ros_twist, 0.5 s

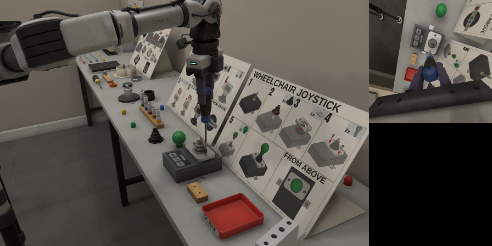R 656 -364 238, 1 1 -100, 92 38 1, 31. Base. Camera 172 -988 541, 50 75 -43, 82 -57 -4

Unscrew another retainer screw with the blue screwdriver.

twist: {linear: {x: 0.001, y: -0.001, z: -0.001}, angular: {x: 0.00, y: 0.01, z: -1.01}}
gripper: {position: 0.022}
cmd_vel: {linear: {x: 0.000, y: 0.000}, angular: {z: 0.000}}
